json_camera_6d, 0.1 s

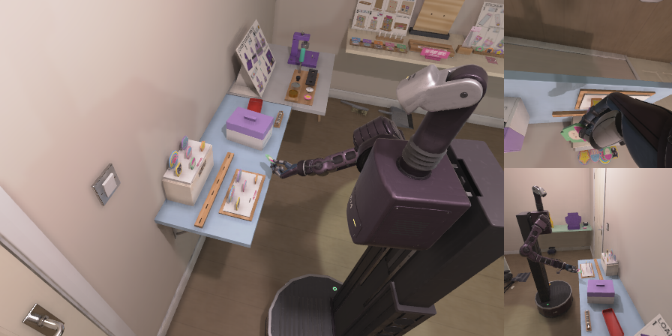R 94 -22 1273, -76 -56 34, -47 82 32, 0, tips 12 34 103, 20 44 105, 5 45 105, -8 35 47, -18 35 42. Base. Camera 1019, 4 -67 -74
{"arm": {"position": [0.094, -0.022, 1.273], "rotation": [0.457, -0.084, 0.885, -0.468, 0.824, 0.320], "gripper": 0.000, "thumb": [0.012, 0.034, 0.103], "index": [0.020, 0.044, 0.105], "middle": [0.005, 0.045, 0.105], "ring": [-0.008, 0.035, 0.047], "little": [-0.018, 0.035, 0.042]}, "base": [0.000, 0.000, 0.000]}

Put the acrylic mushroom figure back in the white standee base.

{"arm": {"position": [0.085, -0.018, 1.259], "rotation": [0.452, 0.084, 0.888, -0.568, 0.795, 0.214], "gripper": 0.000, "thumb": [0.018, 0.065, 0.084], "index": [0.015, 0.026, 0.096], "middle": [0.004, 0.029, 0.095], "ring": [-0.008, 0.035, 0.047], "little": [-0.018, 0.035, 0.042]}, "base": [0.000, 0.000, 0.000]}
